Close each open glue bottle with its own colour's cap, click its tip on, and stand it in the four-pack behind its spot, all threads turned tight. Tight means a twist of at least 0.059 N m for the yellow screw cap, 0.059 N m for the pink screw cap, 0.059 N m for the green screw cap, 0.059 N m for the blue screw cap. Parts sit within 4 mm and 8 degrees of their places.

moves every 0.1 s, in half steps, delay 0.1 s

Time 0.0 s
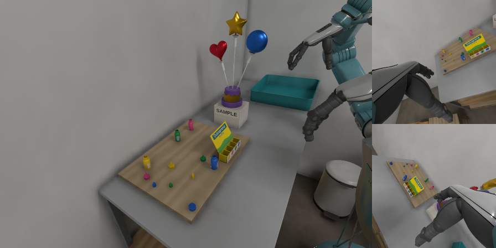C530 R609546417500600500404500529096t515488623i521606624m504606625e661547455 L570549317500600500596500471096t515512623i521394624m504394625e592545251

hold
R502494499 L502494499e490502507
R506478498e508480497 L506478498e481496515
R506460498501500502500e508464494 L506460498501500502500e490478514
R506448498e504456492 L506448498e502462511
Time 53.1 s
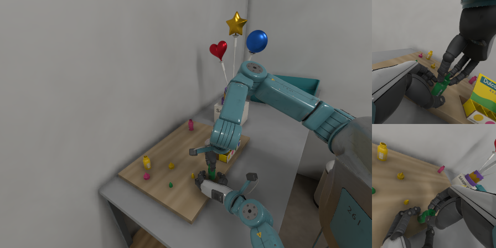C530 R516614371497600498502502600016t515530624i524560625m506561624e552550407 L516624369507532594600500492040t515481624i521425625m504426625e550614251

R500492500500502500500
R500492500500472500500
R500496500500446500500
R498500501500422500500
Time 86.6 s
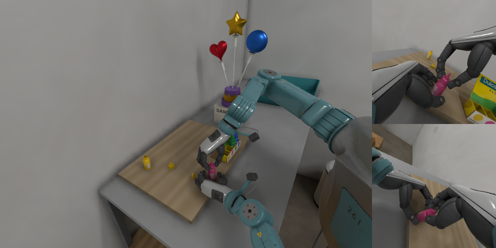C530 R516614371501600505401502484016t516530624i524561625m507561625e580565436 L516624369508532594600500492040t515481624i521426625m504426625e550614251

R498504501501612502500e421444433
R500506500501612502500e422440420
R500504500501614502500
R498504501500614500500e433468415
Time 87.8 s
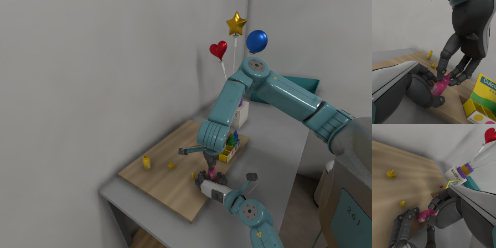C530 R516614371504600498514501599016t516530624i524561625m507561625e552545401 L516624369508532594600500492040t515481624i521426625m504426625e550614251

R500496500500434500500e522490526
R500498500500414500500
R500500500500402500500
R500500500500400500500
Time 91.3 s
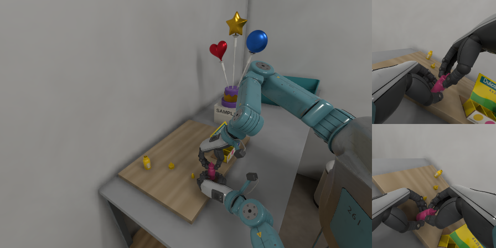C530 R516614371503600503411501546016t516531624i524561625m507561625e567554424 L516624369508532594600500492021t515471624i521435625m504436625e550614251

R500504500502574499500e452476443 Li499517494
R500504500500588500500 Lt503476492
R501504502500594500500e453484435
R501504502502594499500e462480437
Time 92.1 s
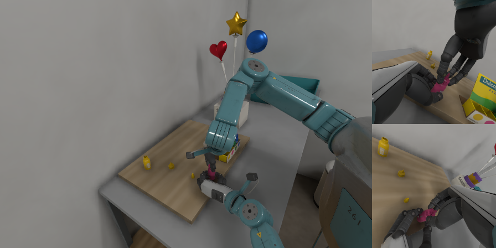C530 R516615371504600498502501600015t512531624i524561625m507562625e552547403 L516624369508532594600500492020t515471624i521436625m504436625e550614251

R502502499500524500500t508512497m499492497
hold
hold
hold
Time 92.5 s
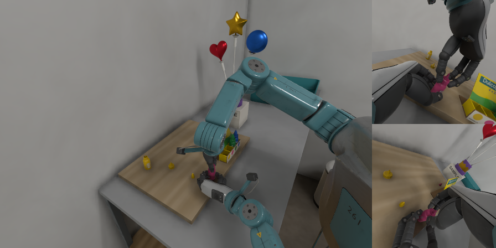C530 R516615371504600498522501598015t512531624i524561625m506562625e551545400 L516624369508532594600500491020t514471624i521436625m504436625e550614251

Rt505508498i499498499m500495498 Lt502485496i500510497m500505498
Rt501501500i500499500m500499500 Lt500497500i500502500m500501500
Rt500499500i500501500m500501500 Lt500501500i500499500m500499500
Rt500498500i500501500m500501500 Lt500501500i500499500m500498500
Rt500498500i500502500m500502500 Lt500501500i500498500m500498500
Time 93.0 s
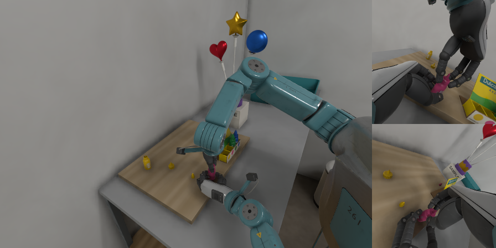C530 R516615371504600498522501598018t512530624i525562625m506563626e551545400 L516624369508532594600500492024t514473624i521434626m504435626e550614251

Rt500498500i500503500m500503500 Lt500502500i500497500m500497500
Rt501494500i500507500m500507500 Lt500507500i500493500m500493500
Rt502495500i499506500 Lt501509500i500492500m500491500
Rt503497500 Lt501507500
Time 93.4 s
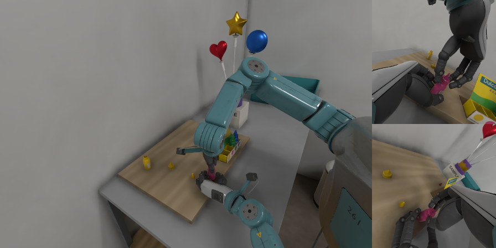C530 R516615371504600498522501597028t512525624i525567625m506569626e551545400 L516624369508532594600500492034t514478624i521429626m504429626e550614251

Lt501503500
hold
hold
R499492503m500499500
R498476504
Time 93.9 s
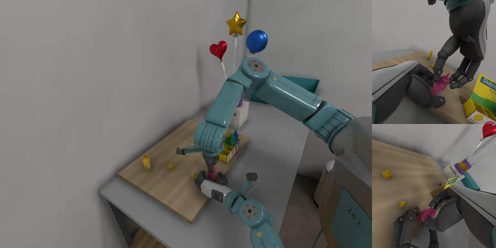C530 R516615371504600498522501597032t514524624i524570625m506571626e551545400 L516624369508532594600500492043t515482624i521425626m504424626e550614251

R491468516
R477478537
R464494558501492502500
R461504567502472503500
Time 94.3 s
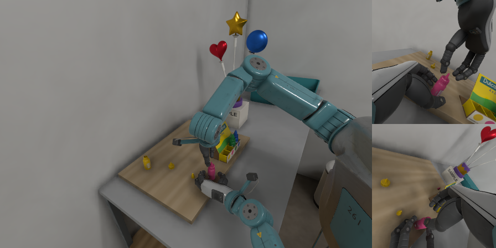C530 R513610376504600498522501598031t514524624i524570625m506570626e553544402 L516624369508532594600500492043t515482624i521425626m504424626e550614251

R461506567501446504500e530506547
R461504567500422507500e550506567
R461506567498406508500e564538594
R463506566498398508500e573574608
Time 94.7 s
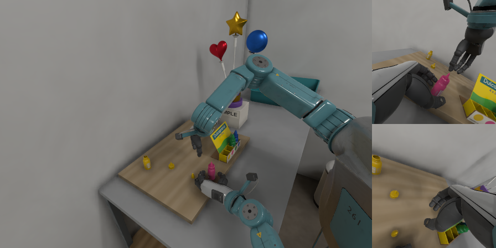C530 R504611391501600499478501597031t514524624i524570625m506570626e559546413 L516624369508532594600500492043t515482624i521425626m504424626e550614251

R470506569496398508500e590594608
R486506575496398508500
R507506575494400509500
R533506562493404507500
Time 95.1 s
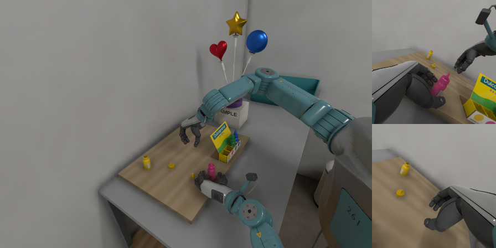C530 R499613406499600495417502556031t514524624i524570625m506570626e578563434 L516624369508532594600500492043t515482624i521425626m504424626e550614251

R550506548492406503500
R556506539494408502500
R561506536493408500500
R564506534492406498500
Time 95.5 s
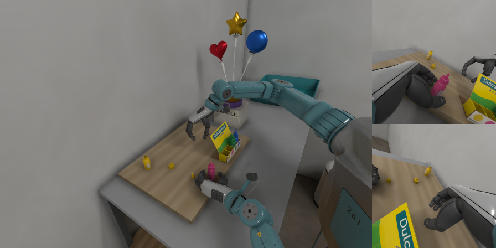C530 R510614416502599489400501491031t514524624i524570625m506570626e599579443 L516624369508532594600500492043t515482624i521425626m504424626e550614251

R564506534493404497500
R563506532493416497500
R562508531495434496500
R547520523499460496500
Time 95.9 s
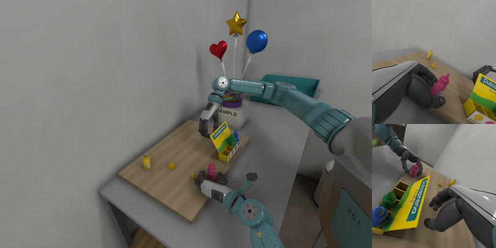C530 R523615423510599487424499434031t514524624i524570625m506570626e604583444 L516624369508532594600500492043t515482624i521425626m504424626e550614251

R525532512501482497500
R509526503
hold
R500502500
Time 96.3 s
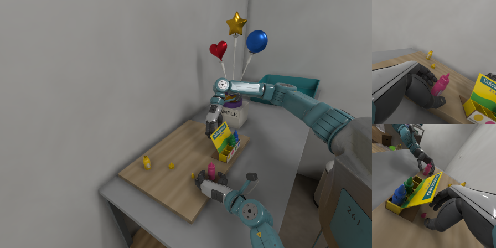C530 R528620426513598488433500425031t514524624i524570625m506570626e605584444 L516624369508532594600500492043t515482624i521425626m504424626e550614251

hold
Rm500498500
R504510495t501504501i500497501m500495500
R510520490
R510528493t500504500i500496500e511514498
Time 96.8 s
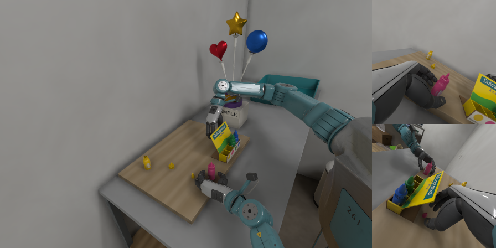C530 R529621425513599489434500425027t515525624i524568626m506567626e605584444 L516624369508532594600500492043t515482624i521425626m504424626e550614251

R505528497t500504499m500497499e506516498
R502518499t500501500m500499500e500508500
R500508500i500499500
R500502500m500501500
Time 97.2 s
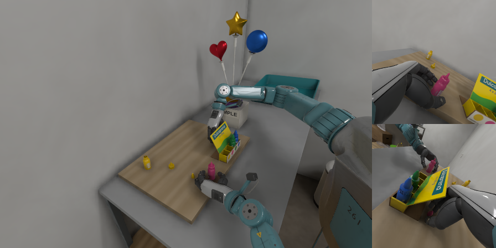C530 R530626424513598489434500425021t515529624i524565625m506564625e607586444 L516624369508532594600500492043t515482624i521425626m504424626e550614251

hold
Rt500502500i500498500m500498500 Lt500501500i500499500
Rt500506500i500495500m500495500 Lt500504500i500495500m500496500
Ri500495500
Rt500506500i500495500m500495500
Rt500505500i500495500m500495500 Lt500502500
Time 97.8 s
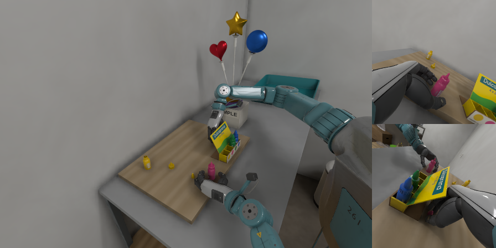C530 R530626424513598488433500425013t515533625i524561625m506561625e607586444 L516624369508532594600500492049t515485624i521421626m504421626e550614251

Rt500505500i500495500m500495500
Ri500494500m500497500
Rt500500499i500494500m500500499
Rt500505498i499499499m500498499
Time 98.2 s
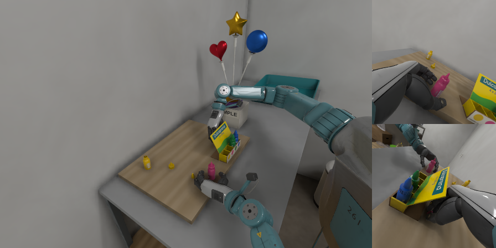C530 R530626424513599488433500425005t515536625i524555626m506557626e607586444 L516624369508532594600500492052t515487624i521420626m504420626e550614251

Rt501509497i499498498m500496498
R500498500i499500499
R496472501i499498499
R492436503i499497499m499495498
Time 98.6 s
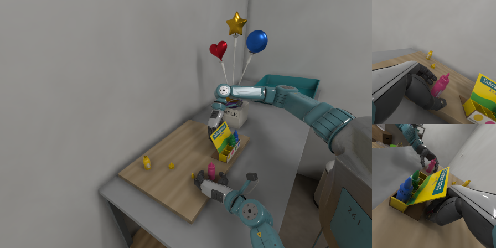C530 R530626424513598488433500425003t515538624i524555625m507557625e607586444 L516624369508532594600500492052t515487624i521420626m504420626e550614251

R483408504i499496499
R476394504502500499500t501508498
R472394490503500501500i499496498m500495498
R471402469
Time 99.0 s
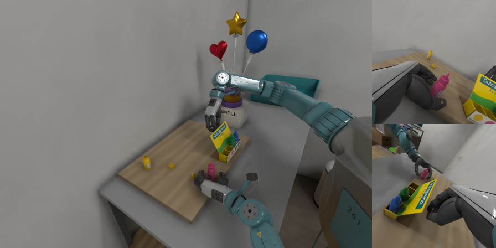C530 R527608425513599489433500425003t515538624i524555626m506556625e602580444 L516624369508532594600500492052t515487624i521420626m504420626e550614251

R476434436502500503500
R481472404
R483496386501500502500t501509497i499496499m500494497
R483500383501500502500t501510497i499495499
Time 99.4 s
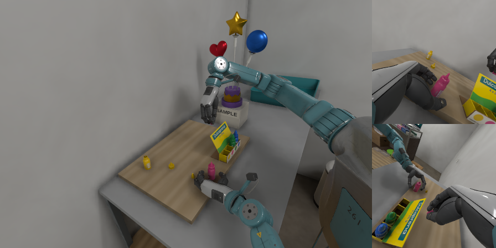C530 R522594412511599491433501425002t515539624i524555625m506557626e595573442 L516624369508532594600500492052t515487624i521420626m504420626e550614251

R485502382502500503500m500493497
R485502382i499495498
R485510385499500503500e464466483
R485520392499500503500
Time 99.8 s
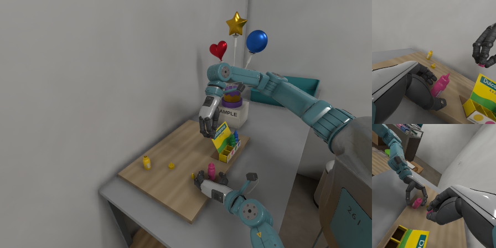C530 R518594387510599493433501425002t515539624i524554625m507557626e588569440 L516624369508532594600500492052t515487624i521420626m504420626e550614251

R491542426502500503500
R496564466
R500552493
R501522502
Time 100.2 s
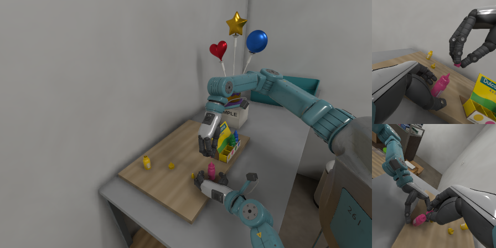C530 R516602371509599494434502425001t515539624i524554625m507555625e582565437 L516624369508532594600500492052t515487624i521420626m504420626e550614251

hold
hold
R498504501498500511500
R500508500498500518500t502511496i498494498m499494497
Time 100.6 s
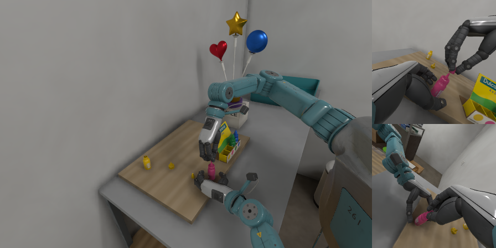C530 R517605371508599494433501425001t515539624i524554625m507555625e583567438 L516624369508532594600500492052t515487624i521420626m504420626e550614251

R501514502497500514500t502512496
R500516500m499493497
R500516500i499493497
R500514500
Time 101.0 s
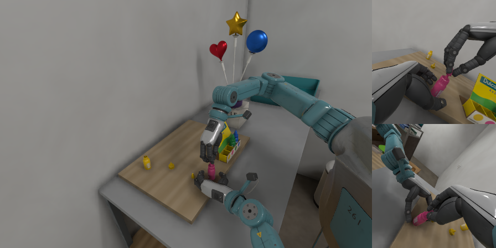C530 R516608371499600492434494425000t515540624i524555625m506554625e586570439 L516624369508532594600500492052t515487624i521420626m504420626e550614251

R500516500t501512496m500495497
R500520500
R501522502
R501522502
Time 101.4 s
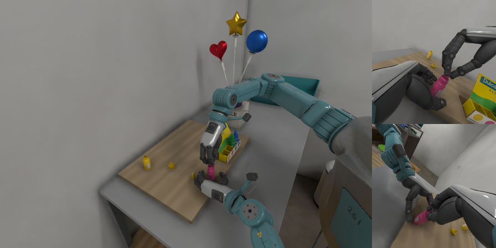C530 R516610371499600492434493426000t515539624i524554625m506554624e586570439 L516624369508532594600500492052t515487624i521420626m504420626e550614251

hold
hold
R501506502t501512496i498494498m500497499
R501494502t501511496
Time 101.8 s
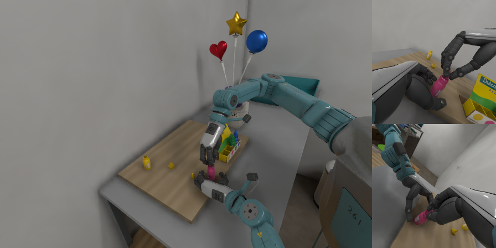C530 R516610371498600492434492426000t515539624i525554625m506553624e586571440 L516624369508532594600500492052t515487624i521420626m504420626e550614251

R500484500t501509497i498495498m500497499
R502474499t501508497
R502470499t501507498i498494498
R500472500
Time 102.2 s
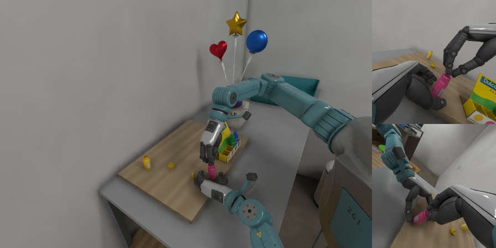C530 R516607371499600492434494425000t515540624i524555625m506554625e586570439 L516624369508532594600500492052t515487624i521420626m504420626e550614251

R500484500m500497499
R500494500
hold
Rt501507498m500498499
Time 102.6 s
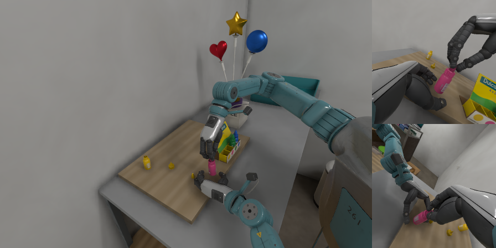C530 R516603371499600492434494425000t515540624i524555625m506554625e586569439 L516624369508532594600500492052t515487624i521420626m504420626e550614251

R500502500501500502500
R499506498503500505500
R501510497505500511500
R502516499
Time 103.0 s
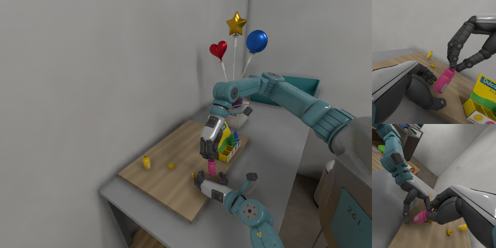C530 R516604371498600493434493425000t515539624i524555625m506554625e586569439 L516624369508532594600500492052t515487624i521420626m504420626e550614251

R502522499
R500524500
R500522500
R501514502
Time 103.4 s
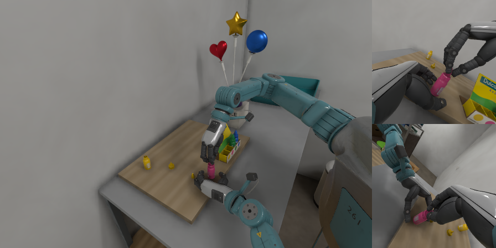C530 R516608371494600494434492425000t515539624i524554625m506554625e587571440 L516624369508532594600500492052t515487624i521420626m504420626e550614251

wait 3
Rt500504499i499497499m500499500
Rt500501500i500499500m500500501
Rt500499500i500501500m500501500
Rt500498500i500502500m500502500
Rt500498500i500502500m500503500
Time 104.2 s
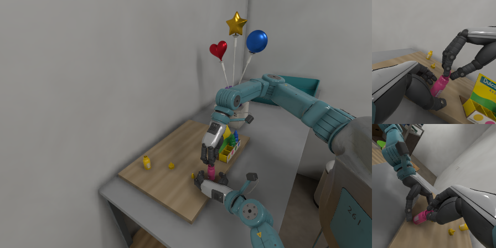C530 R516610371494600494434492425002t515538625i524556626m506555625e587571440 L516624369508532594600500492052t515487624i521420626m504420626e550614251

Rt500497500i500503500m500503500
Rt500494500i500507500m500508500
Ri500507500m500508500
Ri499504500m501505500
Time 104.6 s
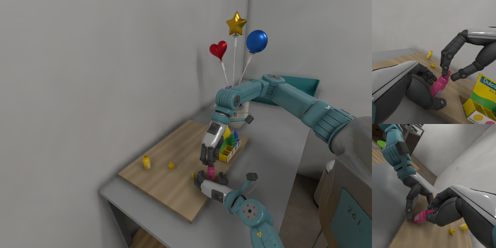C530 R516610371494600495434492425012t515534625i524561625m506561625e587571440 L516624369508532594600500492052t515487624i521420626m504420626e550614251

Ri499500500m501500500
hold
Ri500499500m500499500
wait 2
R499502498503500498500e494488495
R498504497510500490500e478478489
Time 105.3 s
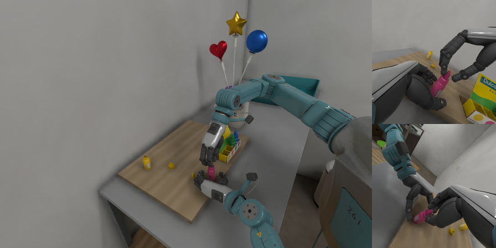C530 R516610371494600495434492425016t515531625i524563625m507563625e587571440 L516624369508532594600500492052t515487624i521420626m504420626e550614251

R498504497511500488500
hold
hold
R500498500
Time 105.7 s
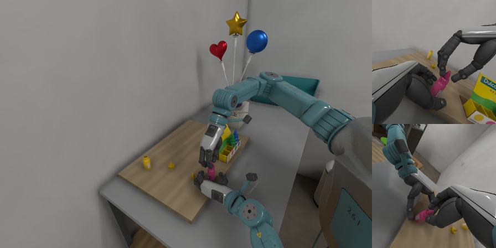C530 R516611371500600500434500425016t515531625i524563625m507563625e583568438 L516624369508532594600500492052t515487624i521420626m504420626e550614251

hold
Rt500506500i500495500m500495500
hold
Rt500506500i500494500m500495500
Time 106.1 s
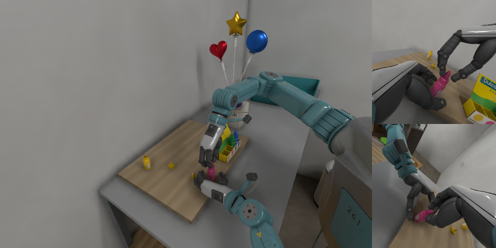C530 R516610371500600500434500425014t515532625i524561626m507561625e583568438 L516624369508532594600500492052t515487624i521420626m504420626e550614251

Rt500506500i500494500m500495500
Rt500501499i500499499m500495500
Rm500495500
Rt501506498i499497499m500499499
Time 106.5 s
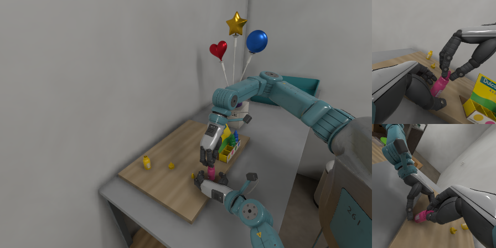C530 R516610371500600500434500425005t515537625i524557626m507556626e583568438 L516624369508532594600500492052t515487624i521420626m504420626e550614251

Rt501511498i499494499m499498498
Rt501512497i499493499m499497498
hold
R500500500m500496498
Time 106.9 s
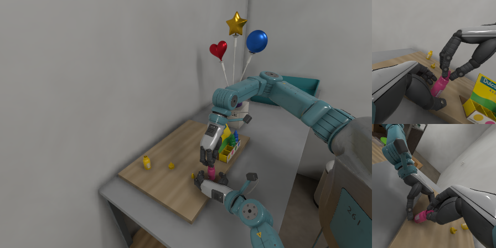C530 R516610371500600500434500425002t515538625i524556626m506555625e583568438 L516624369508532594600500492052t515487624i521420626m504420626e550614251

R500498500
R500492500
R500480500
R500474500
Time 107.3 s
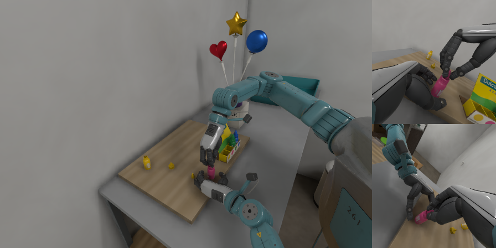C530 R516610371500600500434500425002t515539625i525556626m506555625e583568438 L516624369508532594600500492052t515487624i521420626m504420626e550614251

R500472500
R500478500i498493497
hold
Rt501510497
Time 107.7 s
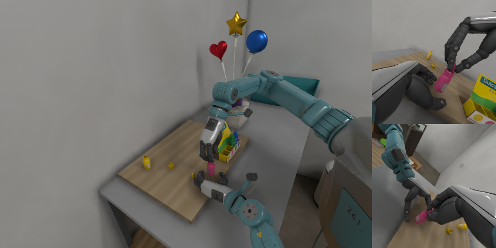C530 R516604371500600500434500425002t515539625i524555626m506555625e583566438 L516624369508532594600500492052t515487624i521420626m504420626e550614251

R500500500
hold
R503482505500490500500
R508452512500470500500
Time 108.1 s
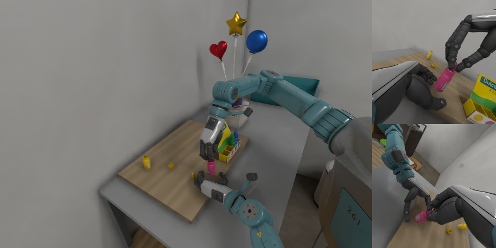C530 R516604371500600500434500425002t514539625i524555626m506555625e583566438 L516624369508532594600500492052t515487624i521420626m504420626e550614251

R524448535499448498500
R549476568499428498500e525516512
R566504593496416498500e535522515
R569514601496412498500
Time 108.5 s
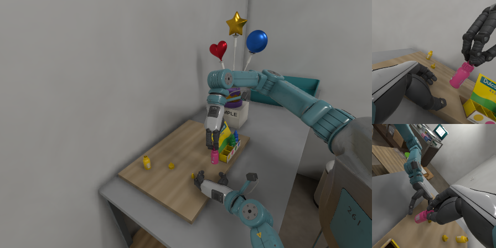C530 R521596379500600500464500407002t514539625i524555626m506555625e585567439 L516624369508532594600500492052t515487624i521420626m504420626e550614251

R563514593498420497500
R557512580499436498500
R541508557501458497500
R519506528501480497500
